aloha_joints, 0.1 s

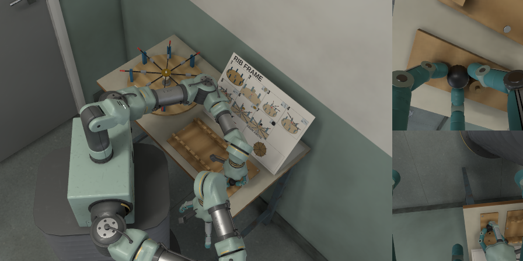R joints 93 35 -71 136 -119 129 147, 327 -133 225, 0 0 -100, 0 100 0, 142, tips 0 -82 147, 71 41 147, -71 41 147. L joints 74 28 -87 103 -140 108 132, 469 103 24, 0 0 -100, -4 100 0, 29, tips 0 23 146, 19 -11 146, -19 -11 146. Torso joints 325. Base. Camera 189 -698 1592, 9 55 -83, 100 -9 4
[1.285, 0.493, -1.513, 1.800, -2.440, 1.882, 2.311, 0.20, 0.000, 0.023, 0.146, 0.019, -0.011, 0.146, -0.019, -0.011, 0.146, 1.623, 0.606, -1.241, 2.367, -2.085, 2.243, 2.569, 1.00, 0.000, -0.082, 0.147, 0.071, 0.041, 0.147, -0.071, 0.041, 0.147, 0.325, 0.000, 0.000, 0.000]

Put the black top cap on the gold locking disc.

[1.281, 0.493, -1.514, 1.799, -2.443, 1.879, 2.312, 0.17, 0.000, 0.021, 0.145, 0.016, -0.009, 0.145, -0.016, -0.009, 0.145, 1.623, 0.606, -1.241, 2.368, -2.084, 2.243, 2.569, 1.00, 0.000, -0.082, 0.147, 0.071, 0.041, 0.147, -0.071, 0.041, 0.147, 0.325, 0.000, 0.000, 0.000]
